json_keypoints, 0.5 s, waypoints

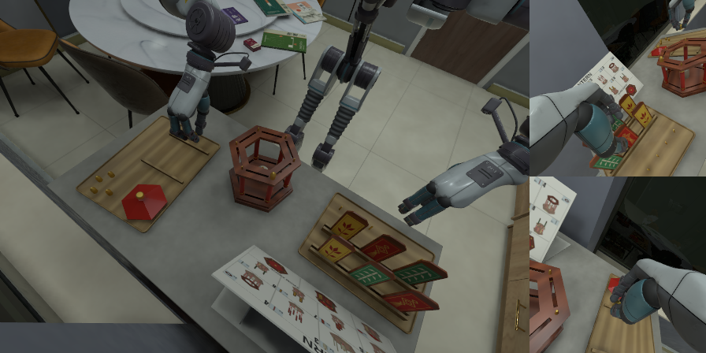R 689 -160 201, 1 -1 -100, 100 -1 1, 4, tips 22 46 153, 34 70 155, 9 72 155. L 568 404 255, 0 -1 -100, -91 41 -1, 40, tips 22 -28 153, 34 -88 155, 9 -88 154. Base. Camera 970 216 704, -48 -24 -85, -57 81 9
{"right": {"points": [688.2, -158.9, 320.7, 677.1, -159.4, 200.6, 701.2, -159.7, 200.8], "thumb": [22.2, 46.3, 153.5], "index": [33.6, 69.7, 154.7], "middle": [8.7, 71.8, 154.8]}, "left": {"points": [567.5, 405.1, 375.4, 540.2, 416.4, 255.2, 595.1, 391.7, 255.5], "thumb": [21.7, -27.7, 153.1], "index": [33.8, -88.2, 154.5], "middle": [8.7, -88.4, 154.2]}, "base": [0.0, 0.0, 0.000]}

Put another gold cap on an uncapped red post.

{"right": {"points": [609.8, 27.9, 350.0, 600.0, 26.5, 230.0, 620.0, 26.3, 230.0], "thumb": [22.8, 53.9, 151.4], "index": [33.6, 67.7, 153.5], "middle": [9.2, 67.1, 152.8]}, "left": {"points": [567.1, 405.1, 374.3, 539.7, 416.4, 254.1, 594.6, 391.6, 254.4], "thumb": [21.5, -27.0, 153.0], "index": [33.8, -87.8, 154.5], "middle": [8.7, -88.1, 154.9]}, "base": [0.1, 0.0, 0.000]}
